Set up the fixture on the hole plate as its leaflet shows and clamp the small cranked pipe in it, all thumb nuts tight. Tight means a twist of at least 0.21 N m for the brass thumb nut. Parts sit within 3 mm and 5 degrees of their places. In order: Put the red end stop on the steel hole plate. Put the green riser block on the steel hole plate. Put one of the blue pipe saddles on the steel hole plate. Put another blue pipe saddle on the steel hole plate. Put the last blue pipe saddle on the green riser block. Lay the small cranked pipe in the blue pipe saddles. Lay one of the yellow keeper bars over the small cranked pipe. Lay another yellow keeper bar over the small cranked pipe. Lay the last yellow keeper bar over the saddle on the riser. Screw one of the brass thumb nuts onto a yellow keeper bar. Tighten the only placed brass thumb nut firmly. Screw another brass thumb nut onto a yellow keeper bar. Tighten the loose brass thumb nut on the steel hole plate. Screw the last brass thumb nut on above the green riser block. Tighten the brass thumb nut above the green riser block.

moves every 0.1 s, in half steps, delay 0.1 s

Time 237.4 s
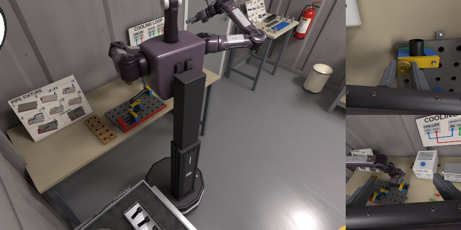C544 R526638622415550515535534587110e616630541 L445753602500600500542500409027e420647541

L500498496500520500500
hold
L498498497500492500500
L499498498500452500500
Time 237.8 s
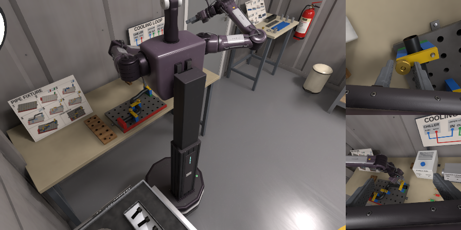C544 R526638622415550515535533587110e616630541 L445753602500600500535500406037e420647541

L501498497500412500500
L500498496500396500500
L500500496500392500500
L498500497500392500500
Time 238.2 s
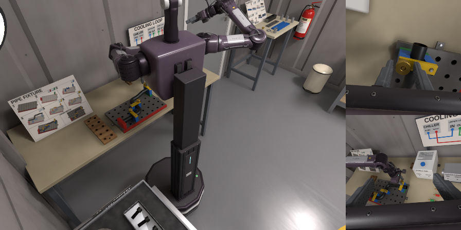C544 R526638622415550515535533587110e616630541 L445753602500600500590500456037e419652539

L500498496500392500500
L500498496500392500500
L500498496500394500500
L500498496500394500500
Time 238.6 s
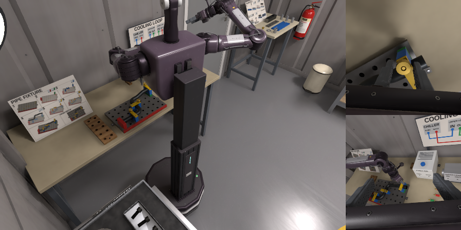C544 R526638622415550515535533587110e616630541 L445753602500600500593500537037e419658537

L498498497500394500500
L500500496500392500500
L501500497500392500500
L501498497500392500500
